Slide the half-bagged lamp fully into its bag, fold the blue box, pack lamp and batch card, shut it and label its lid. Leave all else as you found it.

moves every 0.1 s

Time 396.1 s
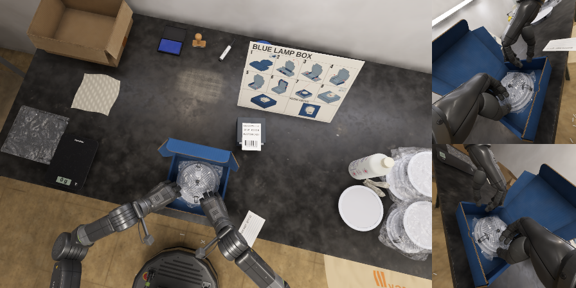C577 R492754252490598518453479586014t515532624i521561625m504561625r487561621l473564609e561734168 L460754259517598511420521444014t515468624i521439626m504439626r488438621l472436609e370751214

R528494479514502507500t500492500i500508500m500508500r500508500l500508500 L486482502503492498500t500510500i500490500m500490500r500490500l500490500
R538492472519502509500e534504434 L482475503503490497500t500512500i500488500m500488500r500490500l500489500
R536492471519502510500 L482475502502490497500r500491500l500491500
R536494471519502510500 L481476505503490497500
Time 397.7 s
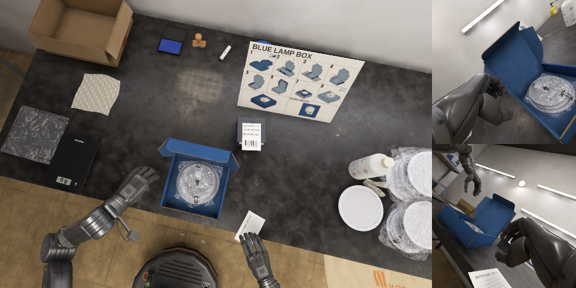C577 R527757218469558575477418553030t515524624i521569625m504569625r487569621l473572609e570743096 L444731271522594527447535423040t515481624i521426626m504426626r487425621l472423609e364744215

R521522464513504506500 L490484518502493497500
R521529462515504506500 L489483520502492497500
R516538466515505505500 L488482522502492497500
R508543474514506504500 L488482522502493497500
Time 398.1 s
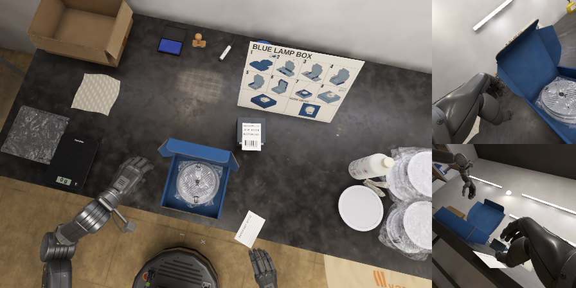C577 R536767205470540586486408538030t515524624i521569625m504569625r487569621l473572609e557753080 L440725279522592532456539419040t515481624i521426626m504426626r487425621l472423609e365741217

R501539485510504503500 L488482523502493497500
R498528493505502502500 L489483522502493497500
R499514499 L492489515501495498500
R499506500 L497495506501497499500
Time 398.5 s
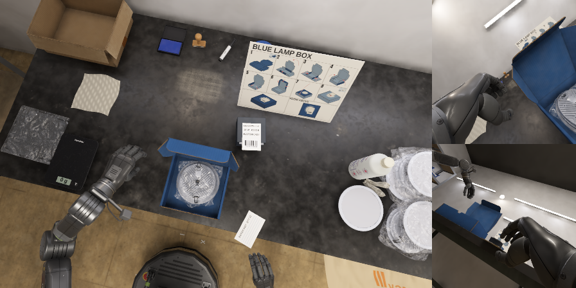C577 R536779201472531591491405529030t515524624i521569625m504569625r487569621l473572609e548762079 L436719287522591536465542416040t515481624i521426626m504426626r487425621l472423609e366737219

R499500500500500500500
hold
L499499499
R498499504t500504500i500496500m500496500r500496500l500496500
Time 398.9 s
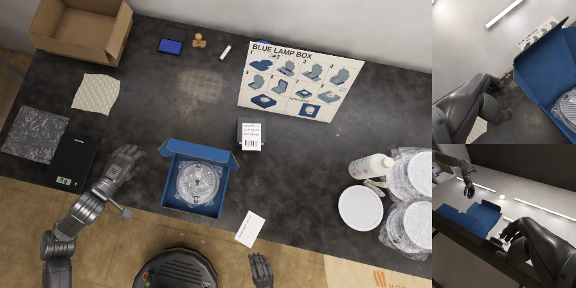C577 R536780201472531591491405529030t515524624i521569625m504569625r487569621l473572609e548763079 L436718287522590536465542416040t515481624i521426626m504426626r487425621l472423609e366738219

R496499512t501507499i500497500m500498500
R493499520t500502500i500499500r500499500l500499500
R491499523t500504499i500498500m500499500r500499500l500499500
R491499522t501511497i499493498m500496499
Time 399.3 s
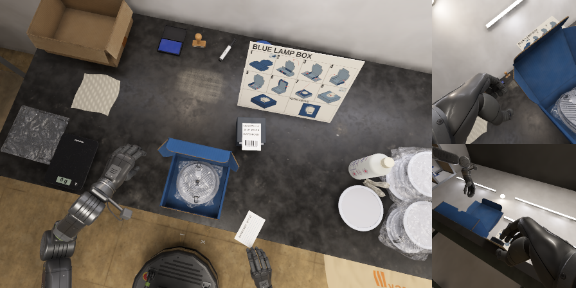C577 R534780207472531591491405529023t515529624i521567625m504567625r487567621l473569609e548766084 L436718287522590536465542416040t515481624i521426626m504426626r487425621l472423609e366737219

R493499518t500501500i500499500m500499500
R494499514t500506499i500497499m500498499
R495500511t499493502i500503501m500501501
R497500507
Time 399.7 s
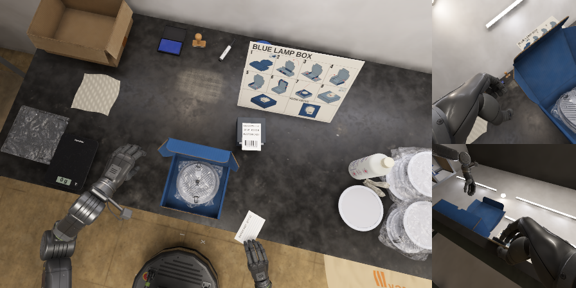C577 R531780214472531591491405529015t515534623i521563625m504565625r487566621l473568609e548769090 L436718287522590536465542416040t515481624i521426626m504426626r487425621l472423609e366737219

R498499503
hold
hold
hold
Rt500503500i500498500m500497500r500498500l499498500
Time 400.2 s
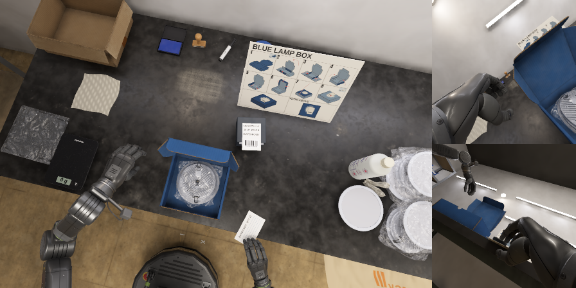C577 R531780215472531591491405529022t515528624i521565625m504566626r487566621l473568609e548770090 L436718287522590536465542416040t515481624i521426626m504426626r487425621l472423609e366737219

Rt500506500i500496500m500494500r500496500l499495500
Ri500495500r500496500
Rt500505500i500495500m500494499r500496500l500495500
Rt500504500i500495500m500494499r500496500l500494500
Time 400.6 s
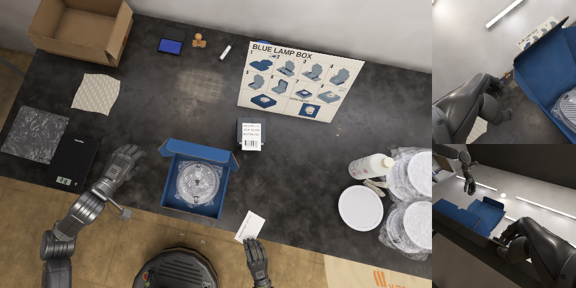C577 R531780214472531591491405529010t515535624i521560625m504559625r487561621l472563609e548770090 L436718287522590536465542416040t515481624i521426626m504426626r487425621l472423609e366737219

Rt500504500i500495500m500494500r500496500l500494500
Rt500505500i500495500m500495500r500496500l500494500
Rt500505500i500495500m500495500r500495500l500494500
Rt500505500i500495500r500495500
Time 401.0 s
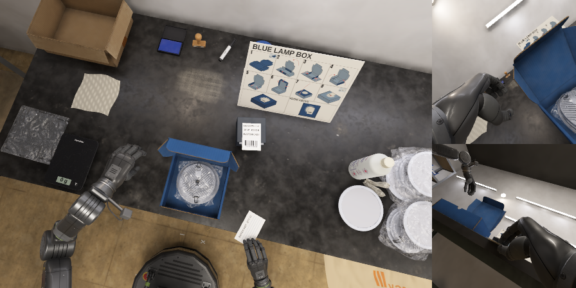C577 R531780214472531591491405529000t515539625i521554626m504553626r487556621l472555609e548770090 L436718287522590536465542416040t515481624i521426626m504426626r487425621l472423609e366737219

Rt500503499i500498499m500499499r500493500l500495500
Rt501511496i500495498m500497498r500494500
Rt502518492i499492496m500495497
Rt502520491i499490496m500494497r501497499
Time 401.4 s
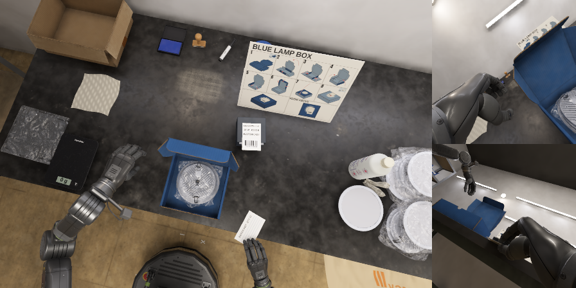C577 R531780214472531591491405529000t515541624i520553625m504553625r487551622l472551609e548770090 L436718287522590536465542416040t515481624i521426626m504426626r487425621l472423609e366737219

Rt502520491i499489495m501492496r501495498l500498500
Rm501493497
Ri500490496
hold
R499494500
R499488500
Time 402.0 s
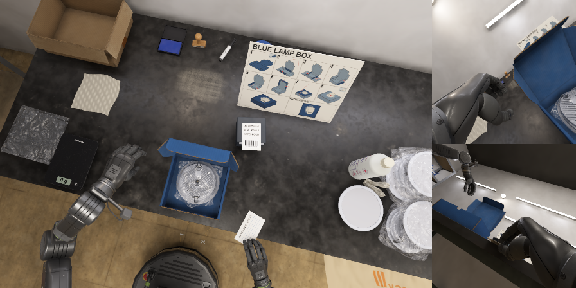C577 R531779215472531591491405529000t515541624i521552625m504552625r487550622l472549609e548770090 L436718287522590536465542416040t515481624i521426626m504426626r487425621l472423609e366738219

R500481500
R500478499
R500475499
R499476499
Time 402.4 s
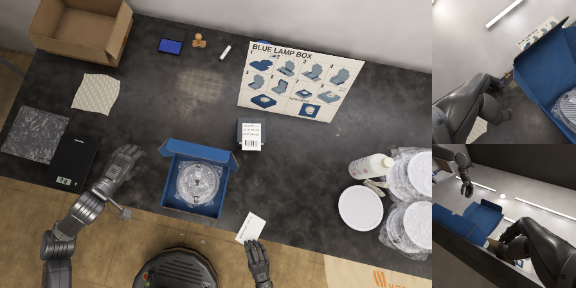C577 R531770215472531591491405530000t516542624i521553625m504551625r487549621l472549609e550767089 L436718287522590536465542416040t515481624i521426626m504426626r487425621l472423609e366737219

R499482499
hold
Ri499488495
hold
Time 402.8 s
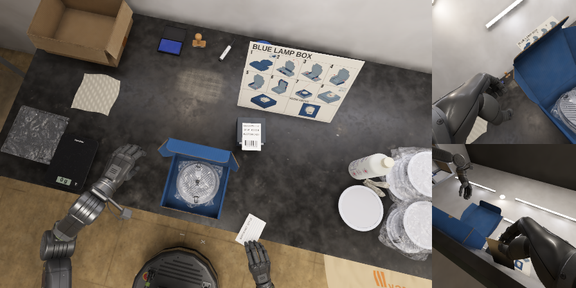C577 R531767214472531591491405530000t516542623i522553625m504551625r487549621l472549609e551766088 L436718287522590536465542416040t515481624i521426626m504426626r487425621l472423609e366737219

hold
R496483507499499500500
R493467514497498499500
R491456518496497498500
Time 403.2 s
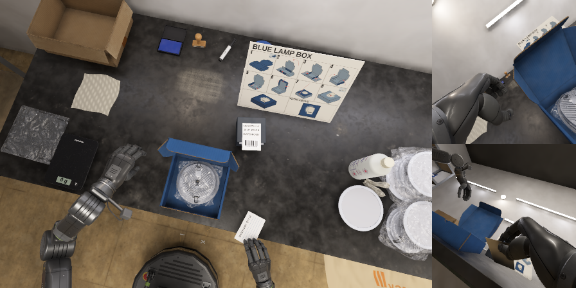C577 R529760218471533590490406532000t516542623i522553625m504551625r487549621l472549609e554764091 L436718287522590536465542416040t515481624i521426626m504426626r487425621l472423609e366737219

R490457518496497498500
R487459520496497499500
R483462523496497499500
R477468525495497498500t501518493r501497499
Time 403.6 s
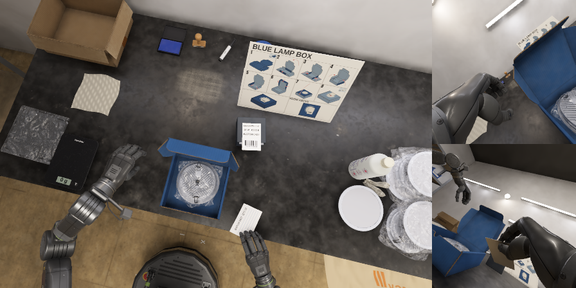C577 R524745227467539586486408537000t516542623i522553625m504551625r487549621l472549609e563758101 L436718287522590536465542416040t515481624i521426626m504426626r487425621l472423609e366737219

R472474527495496497500
R469480528495496497500
R467484529495496498500
R465487529495496498500
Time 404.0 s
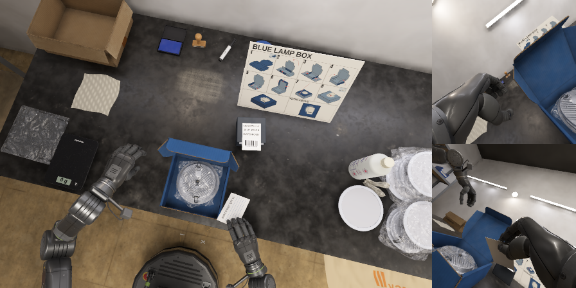C577 R512738238465547581481411543000t516542624i522553625m504551625r488548621l472549609e568755119 L436718287522590536465542416040t515481624i521426626m504426626r487425621l472423609e366737219

R464488529495496498500
R464491529495496498500 L499499499
R464495529495497498500
R463501529496497498500
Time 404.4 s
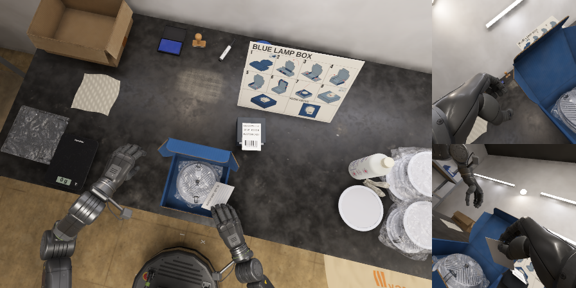C577 R498736249463553576476415548000t516542624i522553625m504551625r488548621l472549609e566753138 L436718287522590536465542416040t515481624i521426626m504426626r487425621l472423609e366737219

R463504528496497498500
R464508528497497498500
R465509527497498498500
R467511525497498498500
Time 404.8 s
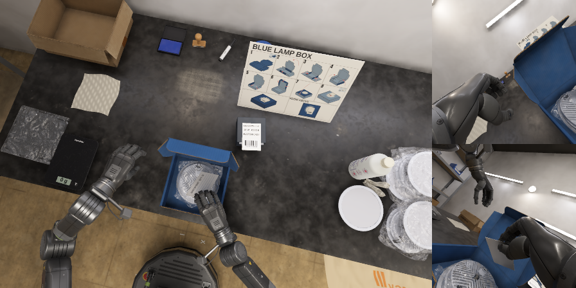C577 R484739260461558572472418551000t516542624i522553625m504551625r488548621l472549609e558755154 L436719287522590536465542416040t515481624i521426626m504426626r487425621l472423609e366738219

R470509522497498499500
R477507517
R484505511499499499500
R493502505
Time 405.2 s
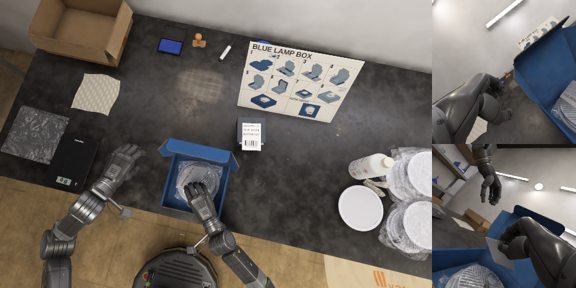C577 R475743267461560570470420552000t516542624i522553625m504551625r488548621l472549609e551756163 L435719287522590536465542416040t515481624i521426626m504426626r487425621l472423609e366738219

hold
R500499499
hold
hold
R500506499t500518492i498487494m500496498r501496498
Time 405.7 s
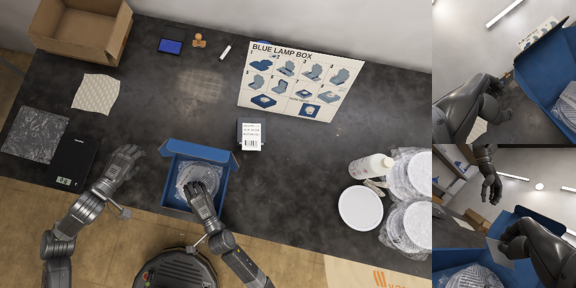C577 R475743267461560570470420552000t516542624i522553625m504551625r488548621l472549609e550756164 L435718287522590536465542416040t515481624i521426626m504426626r487425621l472423609e366738219

R500513499
R500518499
R501517499
R502515496499500500500
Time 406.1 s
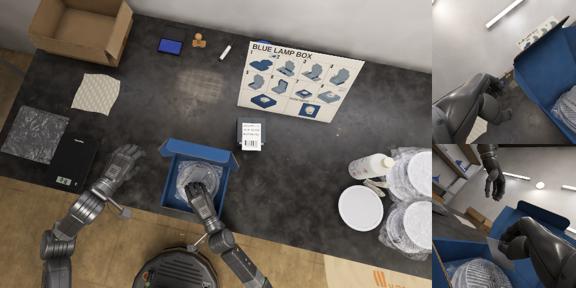C577 R475750267461560570470420552000t516542624i521553625m504551625r488547621l472549609e549759162 L435719287522590536465542416040t515481624i521426626m504426626r487425621l472423609e366738219

R503511493
R504509491498500499500
R504509492498500499500
R504510493497500498500
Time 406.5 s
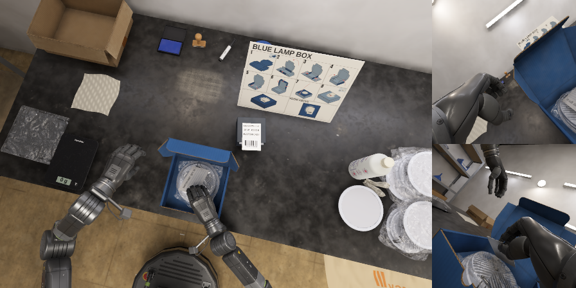C577 R476754264461562568469422554000t516542624i520553625m504551625r488547621l472549609e551760159 L435718287522590536465542416040t515481624i521426626m504426626r487425621l472423609e366738219

R504510493497500498500
R503510493496500498500
R502510494496500498500
R502507496
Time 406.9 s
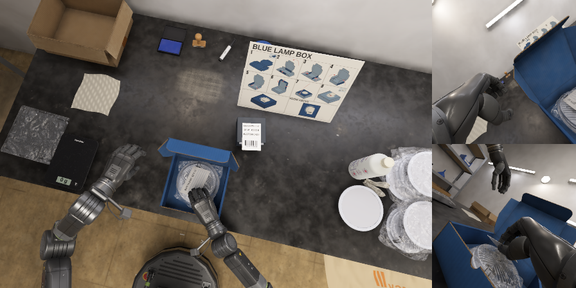C577 R478758262463566565467425558000t515541624i520552625m504551625r488548621l472549609e552760157 L435718287522590536465542416040t515481624i521426626m504426626r487425621l472423609e366738219

hold
Ri499489495r500497498
hold
hold
R499500499496502498500t500510497i500494498m500498499r501498499
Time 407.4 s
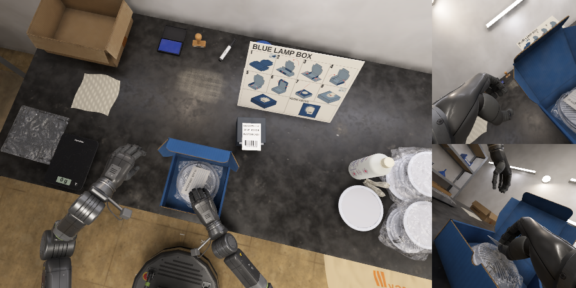C577 R478759262463567565467425558000t515541624i519552625m504552625r487548621l472549609e553760157 L435718287522590536465542416040t515481624i521426626m504426626r487425621l472423609e366738219

R498502500493503496500t501500500i501500500m500499500r501500500
R498503500490504495500t500499500i501501500m500501500r500501500l500501500
R498503500490505495500t500499500i500502500m500502500r500501500l500502500
R497503499490505496500t500500499i500502500m500502500r500502500l500503500
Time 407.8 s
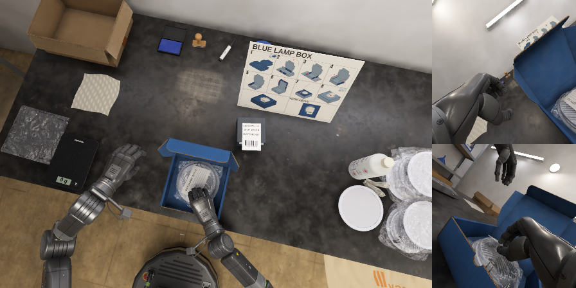C577 R478761262472576558466435568003t515536625i520555625m504554625r487551622l472551609e552758160 L436719287522590536465542416040t515481624i521426626m504426626r487425621l472423609e366738219

R497503499491504496500t500500499i500503500m500502500r500502500l500504500
R497503498491504496500t500494499i500509500m500510500r500512500l500510500
R498503498491504496500t499487499i500512499m501517499r499524501l499518500
R497501498490504496500t499484499i501515500r501516500l500519500
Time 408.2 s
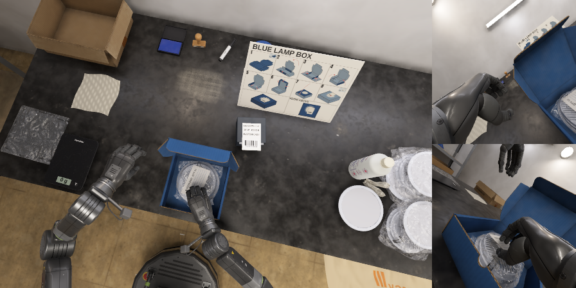C577 R477763261479584549467446578023t515528624i520564624m504567625r487567622l472564610e550756164 L436718287522590536465542416040t515481624i521426626m504426626r487425621l472423609e366738219

R497499499490504496500t500490500i501510501m500510500r501509499
R497497499490504496500t500497501m500503501r500502499l501507500
R498496497491504496500
R500492491494503498500m500499500e501490507
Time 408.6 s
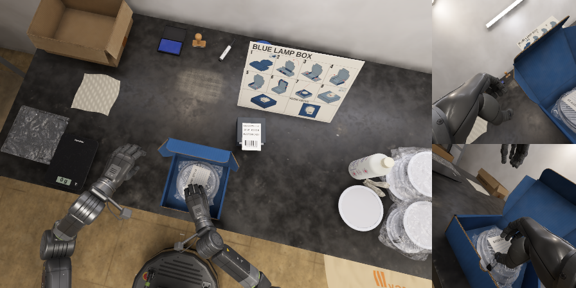C577 R476763260486591539469459586036t515521625i521572626m504573626r487572621l473574610e548752170 L435719287522590536465542416040t515481624i521426626m504426626r487425621l472423609e366738219

R503487486
R505481486
R505476490
R505474494
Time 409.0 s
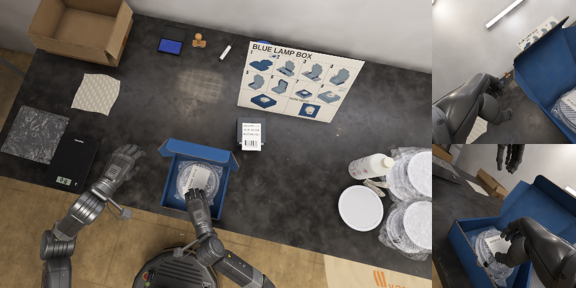C577 R478755256486591538470459586035t515522625i521572626m504572625r487572621l473575610e550749170 L436718287522590536465542416040t515481624i521426626m504426626r487425621l472423609e366737219

R505475495
R505474495
R504475494
R503483496
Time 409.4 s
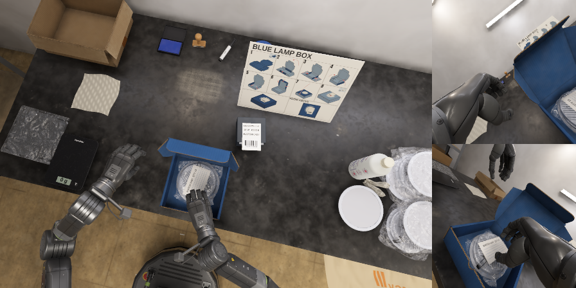C577 R480746254486591538470459586035t515522625i521572626m504572625r487572621l473575610e552744172 L435719287522590536465542416040t515481624i521426626m504426626r487425621l472423609e366737219

hold
hold
R500499499
hold
R510493498501502500500t500498500i500502500m500503500r500503500l500502500
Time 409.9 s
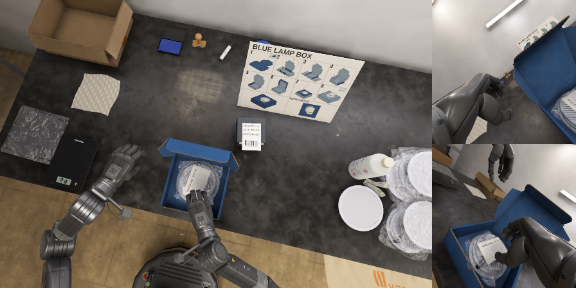C577 R480745254486591538470459586035t515522625i521572626m504572625r487572621l473575610e552743172 L435719287522590536465542416040t515481624i521426626m504426626r487425621l472423609e366738219

R528484499501505500500
R543477499501507500500
R548474498501507500500e523481483
R548474498501507500500
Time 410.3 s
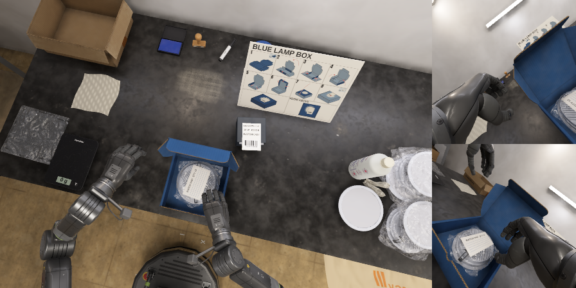C577 R496737254490591540477458588039t515520625i521574626m504575625r487575621l473576610e559739167 L436719287522590536465542416040t515481624i521426626m504426626r487425621l472423609e366738219

R548473501501508500500
R546475508500509501500 L502499505
R542475519500509502500 L506499516
R537478529500509502500 L510499525
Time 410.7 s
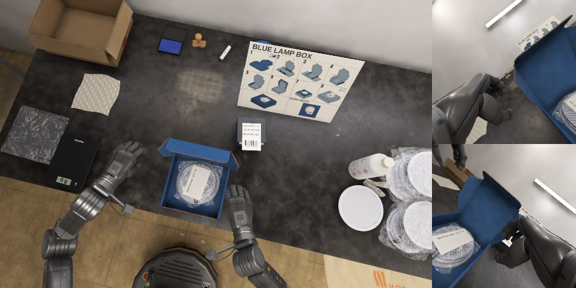C577 R514727259493591542488458590040t515520625i521574626m504575625r487575621l473576610e564733163 L437718291522590536465542416040t515481624i521426626m504426626r487425621l472423609e368737219

R534479535500509502500 L512499528
R532480538500509503500 L513499528
R531480539500508503500 L512498527
R523484542501507502500 L513498522
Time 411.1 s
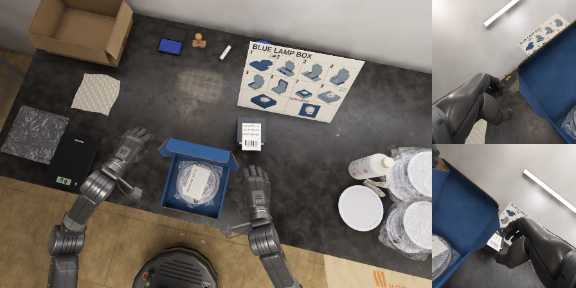C577 R527720274494591542500458591040t515520625i521574626m504575625r487575621l473576610e560728170 L442718303522591536465542416040t515481624i521426626m504426626r487425621l472423609e375733222

R513489547 L515498516
R499494542501502500500 L515499509
R488497529 L512499503
R481498515e486493514 L512498499
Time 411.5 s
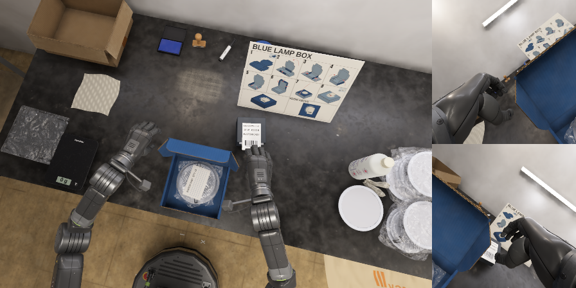C577 R526718289494591542503458591040t515520625i521574626m504575625r487575621l473576610e551723181 L448719307522591536465542416040t515481624i521426626m504426626r487425621l472423609e382731224

R480499507 L514497496
R481498504 L517498495
R481499504500499500500 L517499496500501500500
R482499504500496500500 L517499496500504500500
